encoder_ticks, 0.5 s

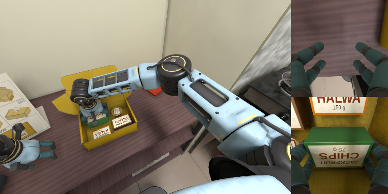R joints 90 4 -105 74 -99 69 162, 532 44 69, 24 3 -97, -2 100 3, 93, tips 19 -55 132, 19 54 133, -19 52 133, -19 -54 132. L joints 74 73 -82 131 -109 81 -32, 410 250 100, 21 0 -98, -1 -100 0, 53, tips 19 35 131, 19 -34 131, -19 -34 131, -19 34 131. Torso joints 675. Base. Camera 126 -32 574, 61 -29 -74, -42 -91 0
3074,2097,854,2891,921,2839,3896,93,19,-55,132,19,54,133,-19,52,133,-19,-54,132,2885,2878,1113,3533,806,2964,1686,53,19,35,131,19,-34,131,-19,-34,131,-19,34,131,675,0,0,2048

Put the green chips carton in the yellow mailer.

3036,2081,834,2856,899,2806,3892,92,19,-56,132,19,55,133,-19,53,133,-19,-55,132,2884,2878,1113,3534,806,2964,1686,53,19,35,131,19,-34,131,-19,-35,131,-19,35,131,675,0,0,2048
